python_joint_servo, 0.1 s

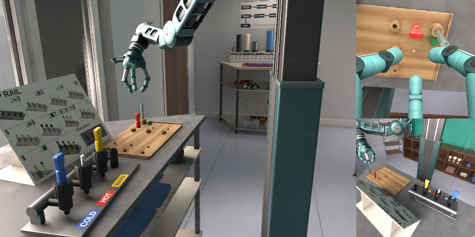R joints 48 42 57 40 -106 84, 466 -323 184, 0 0 -100, -54 -84 0, 38, tips 0 -27 152, 24 14 152, -23 14 152. Torso joints 769. Base. Camera 43 930 439, 18 -94 -29, -98 -18 -3
arm.servo_j([0.833, 0.729, 0.988, 0.701, -1.855, 1.461])
arm.gripper.move(0.038)
arm.move_thumb(0.000, -0.027, 0.152)
arm.move_index(0.024, 0.014, 0.152)
arm.move_middle(-0.023, 0.014, 0.152)
torso.move(0.769)
base.move(0.000, 0.000, 0.000)

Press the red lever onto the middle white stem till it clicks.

arm.servo_j([0.833, 0.733, 0.999, 0.704, -1.867, 1.472])
arm.move_index(0.024, 0.013, 0.153)
arm.move_middle(-0.024, 0.013, 0.152)
torso.move(0.751)
